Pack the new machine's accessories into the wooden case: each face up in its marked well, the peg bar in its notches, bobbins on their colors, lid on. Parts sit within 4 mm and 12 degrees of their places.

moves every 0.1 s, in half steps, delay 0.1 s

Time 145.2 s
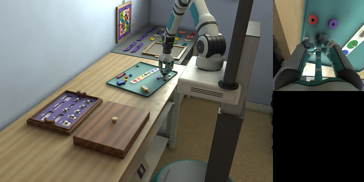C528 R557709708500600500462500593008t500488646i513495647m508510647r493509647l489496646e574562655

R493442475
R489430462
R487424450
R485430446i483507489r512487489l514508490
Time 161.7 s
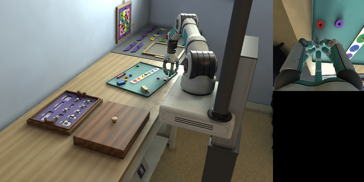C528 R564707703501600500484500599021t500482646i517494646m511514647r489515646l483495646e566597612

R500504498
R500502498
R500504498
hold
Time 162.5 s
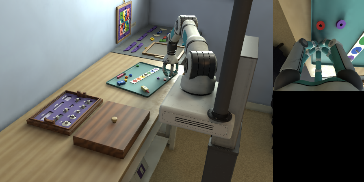C528 R563710703501600500484500599020t500482646i517494646m511514646r488515647l483495646e566599613

Rt500505500i496502500m497497500r503496500l504501500
Rt500505500i495502500m497496500r503496500l505501500
Rt500500499m500500499r502498500l499500500
Rt500502499i499500499m499498499l502501499
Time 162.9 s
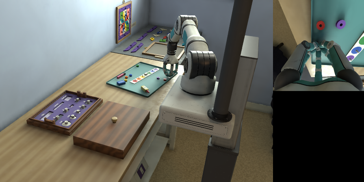C528 R563710703501600500484500599012t500487648i513496647m508511647r491512647l486496647e566599613

Rt500506496i493502495m495493495r505493495l508503495
Rt500511494i488504492m491488492r508488491l515505491
Rt500513493i484505490m489486490r510485489l518505489
hold
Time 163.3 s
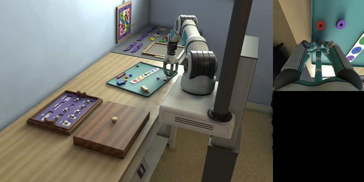C528 R563710703501600500484500599010t500488646i511497646m507510646r492511646l487496646e566599613

Rm490488491
Ri486504491
Rr509486490
hold
R501496496
R499486494
R493474491502496502500
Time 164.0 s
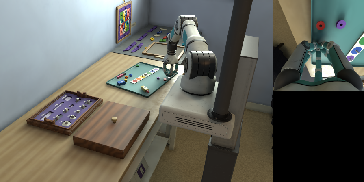C528 R563710703501600500484500599009t500488646i511497646m507509646r492511646l487496646e566599613

R476466481500486502500
R460464468500478500500
R440462453500466498500i486503491r508485490
R425464439500456500500
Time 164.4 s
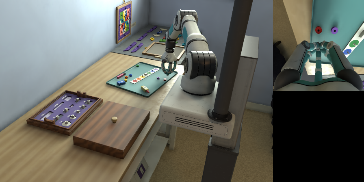C528 R558704699500600500474500597009t500488646i511497646m507509646r492511646l487496646e564590610

R413470430500450500500
R405474427498446500500
R403478424498444500500
R403482424500444500500
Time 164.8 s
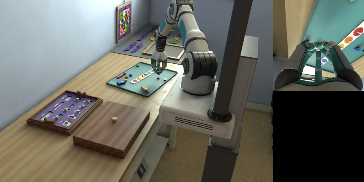C528 R540697685500600500441500581009t500488646i511497646m507509646r492511646l487496646e555575603

R401486424500444500500
R402486422498442502500
R404488422498442502500i486502492m490489491
R403490424500444500500
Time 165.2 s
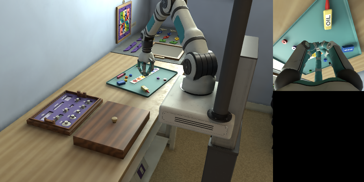C528 R518694668500600500412500548009t500488646i511497646m507509646r492511646l487496646e544566594

R401492424500444500500
R402494422498444500500
R402496422498444502500
R403498424500442502500
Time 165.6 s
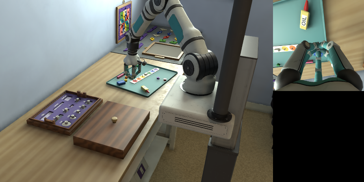C528 R496693652501600500400501506009t500488646i511497646m507509646r492511646l487496646e534562586

R403498424500442502500
R401498424500444500500
R401500424500444500500
R403502424500444502500
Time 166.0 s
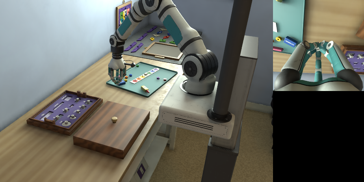C528 R474693635501600500407501463009t500488646i511497646m507509646r492511646l487496646e523561578

R403504424498444502500
R403506424498444500500
R403508424500444500500
R403510424500442502500
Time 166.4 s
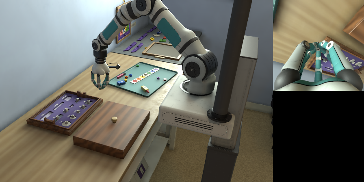C528 R452694618501600500431501427009t500488646i511497646m507509646r492511646l487496646e512565570

R405510427500444502500i486501492m491490492r508485490
R407514429500446502500
R418518436498452502500
R431520446498460502500
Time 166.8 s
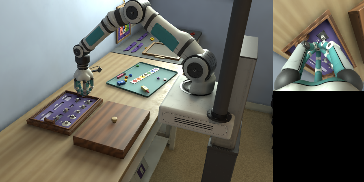C528 R430697602501600501468501405009t500488646i511497646m507509646r492511646l487496646e501573563

R451520461500470502500
R467520473500478502500
R482516483500488502500
R493512493500494500500
